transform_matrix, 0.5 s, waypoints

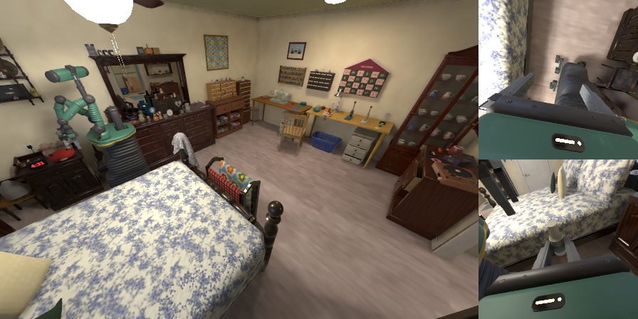R 391 -9 289, 16 88 -44, 98 -17 0, 29. L 287 206 335, 0 0 -100, 0 -100 0, 110. Base. Camera 53 2396 1204, -56 -59 -58, -73 68 1
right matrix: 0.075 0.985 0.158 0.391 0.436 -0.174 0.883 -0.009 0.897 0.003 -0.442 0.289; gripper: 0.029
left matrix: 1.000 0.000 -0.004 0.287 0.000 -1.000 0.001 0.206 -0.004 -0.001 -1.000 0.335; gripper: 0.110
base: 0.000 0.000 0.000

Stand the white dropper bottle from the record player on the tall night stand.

right matrix: 0.073 0.985 0.159 0.389 0.436 -0.175 0.883 -0.009 0.897 0.005 -0.442 0.290; gripper: 0.023
left matrix: 1.000 0.000 -0.002 0.286 0.000 -1.000 0.001 0.206 -0.002 -0.001 -1.000 0.335
base: 0.025 0.000 0.000
